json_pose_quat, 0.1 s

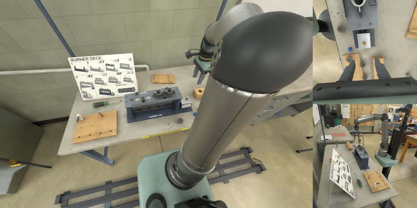R 422 -186 247, 0 0 -100, 100 -1 0, 48. Base. Camera 5 135 635, 59 -12 -80, -20 -98 0
{"arm": {"position": [0.422, -0.186, 0.247], "rotation": [0.001, -0.711, -0.703, -0.001], "gripper": 0.048}, "base": [0.000, 0.000, 0.000]}

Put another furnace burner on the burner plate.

{"arm": {"position": [0.406, -0.217, 0.269], "rotation": [0.001, -0.760, -0.650, 0.000]}}
